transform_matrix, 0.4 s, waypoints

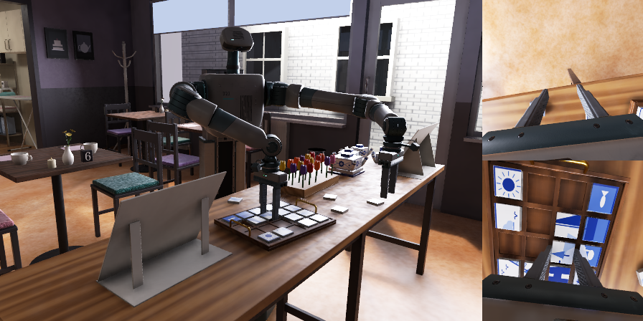R 625 -47 772, 0 0 -100, -94 -35 0, 51. L 704 419 832, 0 0 -100, 47 -88 0, 68. Base. Camera 1804 -591 1276, -91 33 -23, 34 94 1
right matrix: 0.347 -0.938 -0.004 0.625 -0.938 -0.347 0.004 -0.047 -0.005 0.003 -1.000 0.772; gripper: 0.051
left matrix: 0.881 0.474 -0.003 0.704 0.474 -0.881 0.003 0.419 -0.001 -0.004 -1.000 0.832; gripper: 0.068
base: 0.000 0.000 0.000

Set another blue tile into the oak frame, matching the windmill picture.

right matrix: 0.345 -0.931 -0.118 0.623 -0.938 -0.347 0.002 -0.045 -0.043 0.110 -0.993 0.775; gripper: 0.042
left matrix: 0.881 0.474 -0.002 0.704 0.474 -0.881 0.003 0.419 -0.001 -0.003 -1.000 0.833
